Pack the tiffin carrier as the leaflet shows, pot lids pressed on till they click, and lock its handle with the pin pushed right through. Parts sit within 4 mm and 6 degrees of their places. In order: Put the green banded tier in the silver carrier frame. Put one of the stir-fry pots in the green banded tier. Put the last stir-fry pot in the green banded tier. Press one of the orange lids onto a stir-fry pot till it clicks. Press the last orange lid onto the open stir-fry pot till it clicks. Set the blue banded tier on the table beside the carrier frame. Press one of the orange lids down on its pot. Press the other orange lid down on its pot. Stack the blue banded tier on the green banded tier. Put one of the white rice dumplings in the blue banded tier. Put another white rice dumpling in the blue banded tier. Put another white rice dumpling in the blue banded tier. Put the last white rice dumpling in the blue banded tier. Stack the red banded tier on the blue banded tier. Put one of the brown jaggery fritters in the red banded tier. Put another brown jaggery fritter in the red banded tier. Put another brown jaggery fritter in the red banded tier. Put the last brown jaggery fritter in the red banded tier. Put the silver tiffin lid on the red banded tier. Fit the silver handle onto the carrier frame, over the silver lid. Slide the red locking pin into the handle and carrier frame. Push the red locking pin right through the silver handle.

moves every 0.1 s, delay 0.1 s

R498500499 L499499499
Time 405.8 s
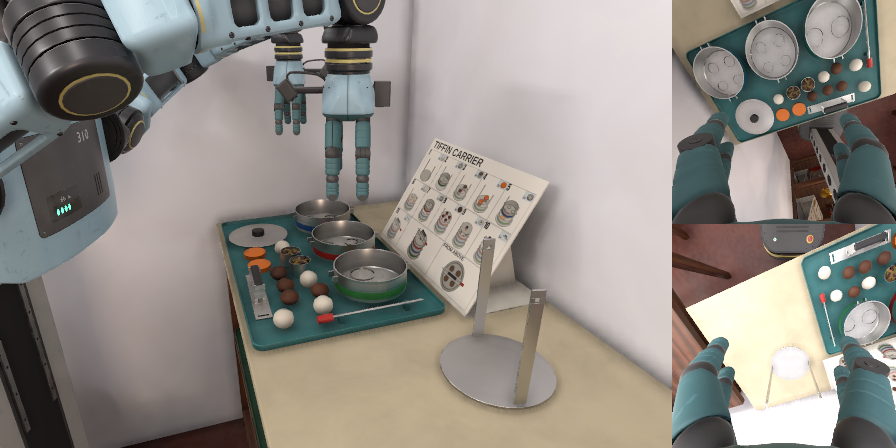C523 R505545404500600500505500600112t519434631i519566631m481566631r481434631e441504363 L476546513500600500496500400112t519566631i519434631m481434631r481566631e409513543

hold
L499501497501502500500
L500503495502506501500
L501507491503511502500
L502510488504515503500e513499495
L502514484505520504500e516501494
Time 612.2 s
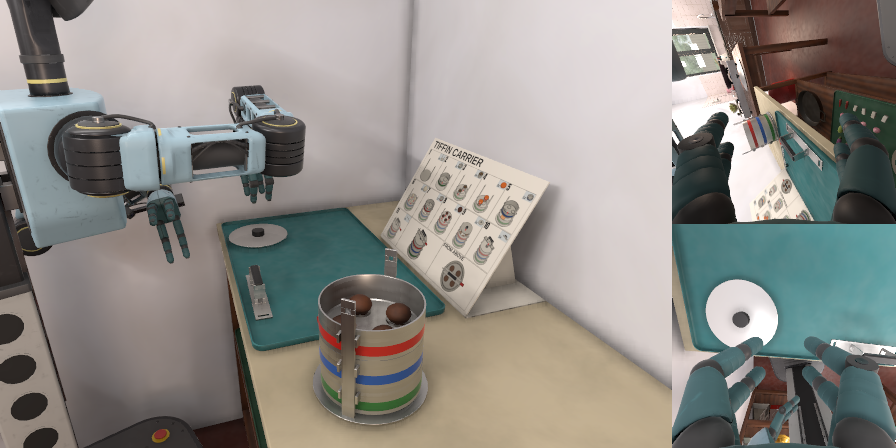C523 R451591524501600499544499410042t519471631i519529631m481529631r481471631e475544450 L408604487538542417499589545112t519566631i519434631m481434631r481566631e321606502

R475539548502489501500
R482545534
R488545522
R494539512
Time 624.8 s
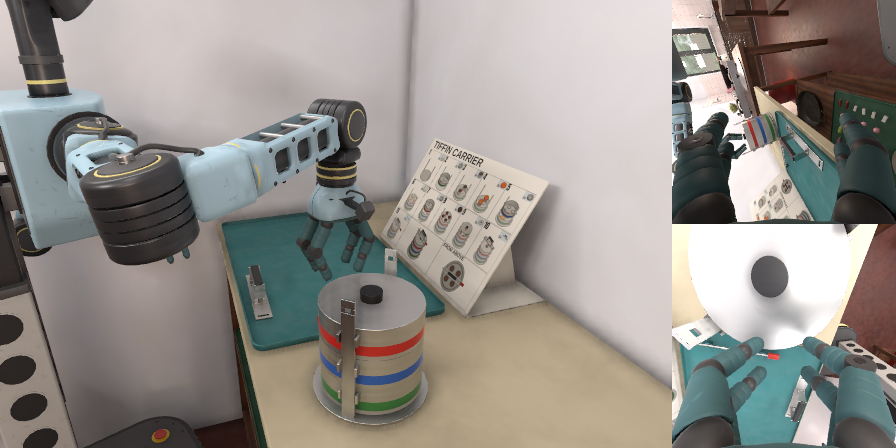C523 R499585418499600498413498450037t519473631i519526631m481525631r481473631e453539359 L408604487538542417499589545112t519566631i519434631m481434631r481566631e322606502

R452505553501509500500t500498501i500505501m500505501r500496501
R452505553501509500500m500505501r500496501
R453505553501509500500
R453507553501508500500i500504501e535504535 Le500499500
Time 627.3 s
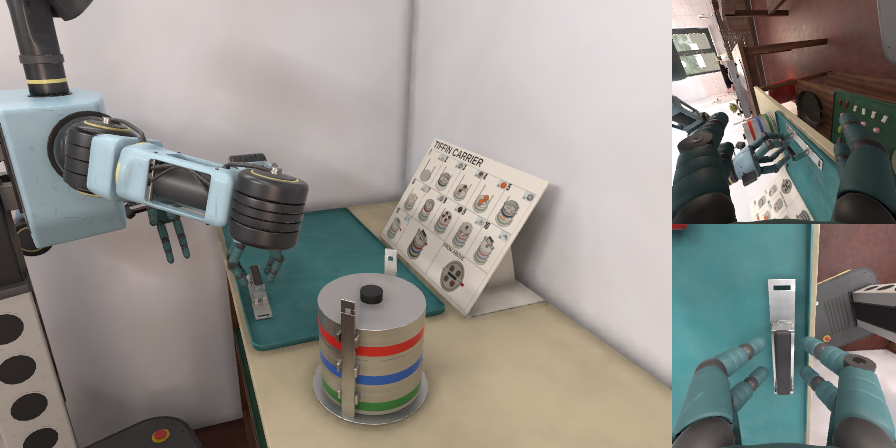C523 R458616464499600500404499473036t519474631i519526631m481526631r481474631e478552391 L408604487538542417499589545112t519566631i519434631m481434631r481566631e322606502

hold
hold
Rt500505500i500496500m500495500r500505500
R499500500
Rt500505500i500496500
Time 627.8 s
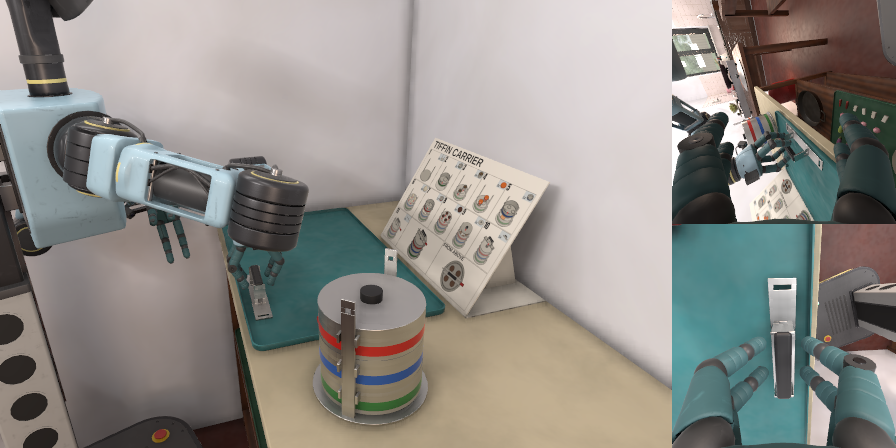C523 R458617464499600500404499473035t519475631i519525631m481525631r481475631e478552391 L408604487538542417499589545112t519566631i519434631m481434631r481566631e322606502

Rt500505500i500496500m500496500r500504500
Rt500505500i500496500m500496500r500504500
Rt500505500i500496500m500496500r500504500
Rt500505500i500496500m500496500r500504500
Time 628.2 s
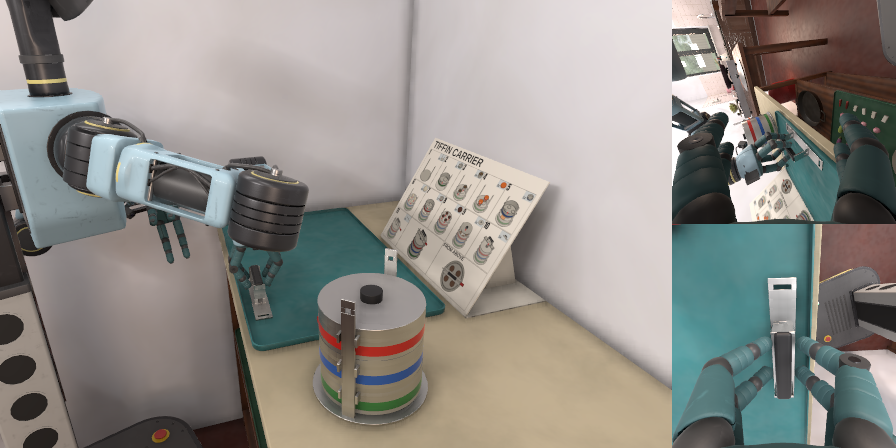C523 R458617464499600500404499473023t519481631i519520631m481520631r481480631e478552391 L408604487538542417499589545112t519566631i519434631m481434631r481566631e322606502

Rt500503500i500496500m500496500r500504500
Rt500499500i500496500m500496500r500504500
Ri500496500m500501500r500504500
Rt500502500i500499500m500499500r500501500
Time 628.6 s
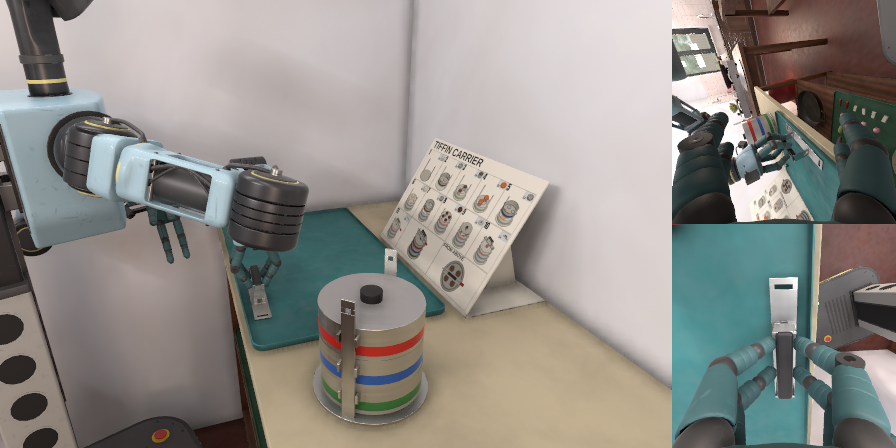C523 R458617464499600500404499473017t519484631i519516631m481516631r481484631e478552391 L408604487538542417499589545112t519566631i519434631m481434631r481566631e322606502

Rt500513495i500484493m500483493r500517493
Rt500524489i500469483m500467482r500532482
Rt500529482i500460471m500459471r500540471
Rt500527484
Rr500538472
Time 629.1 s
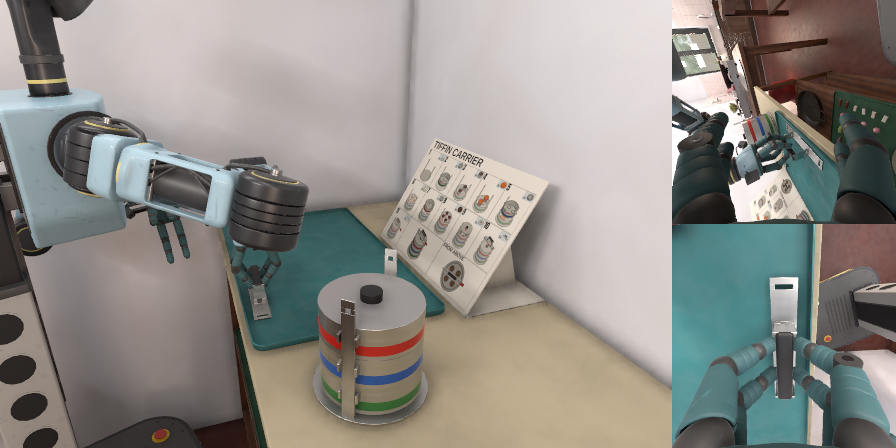C523 R458617464499600500404499473012t519487630i519515630m481515631r481487630e478552391 L408604487538542417499589545112t519566631i519434631m481434631r481566631e322606502

hold
hold
R499491499
R500481498
R502468497
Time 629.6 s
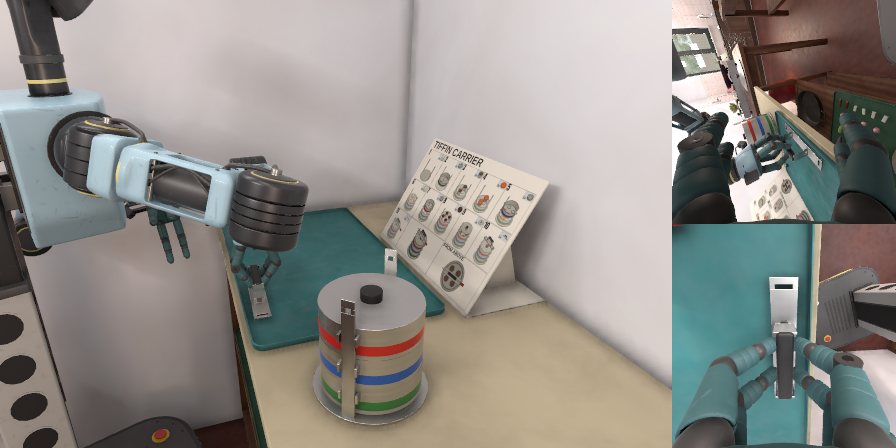C523 R458616464499600500404499473011t519488630i519515630m481515631r481487630e478552391 L408604487538542417499589545112t519566631i519434631m481434631r481566631e322606502

R504459494
R509451488500501500500
R514447482500504500500
R519446474500508500500
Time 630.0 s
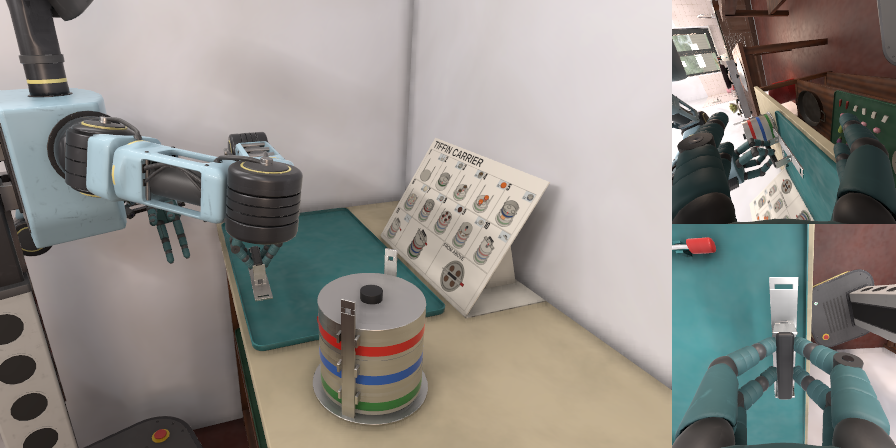C523 R461602462500600500403500474011t519488630i519515630m481515631r481487630e477548388 L408604487538542417499589545112t519566631i519434631m481434631r481566631e322606502

R524448468500512500500
R529452463500515500500
R532456459500516500500
R534461456500516500500
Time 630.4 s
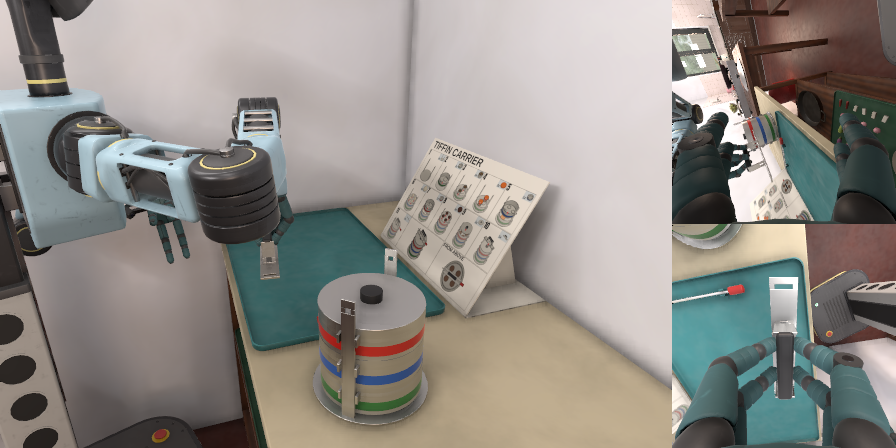C523 R469586451500600501401500487011t519488630i519515630m481515631r481487630e471542377 L408604487538542417499589545112t519566631i519434631m481434631r481566631e322606502

R535464454499516500500
R536467453499517500500
R537469452499517500500
R538472451500517500500
